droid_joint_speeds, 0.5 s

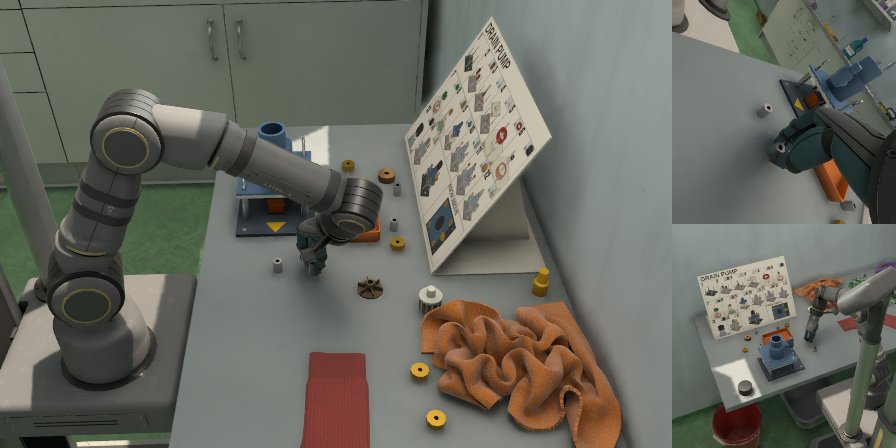R joints -14 17 -13 103 36 82 -131, 389 105 20, 0 0 -100, -50 86 0, 8, tips 12 30 104, 18 51 105, 3 49 104. Torso joints 375. Base. Camera 410 -754 809, 1 77 -63, 100 -3 -1

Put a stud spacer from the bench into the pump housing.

[-0.13, -0.26, 0.04, 0.02, 0.09, -0.11, 0.57, 1.00, 0.000, 0.002, -0.001, 0.000, 0.000, 0.000, 0.000, 0.000, 0.000, 0.000, 0.000, 0.000, 0.000]
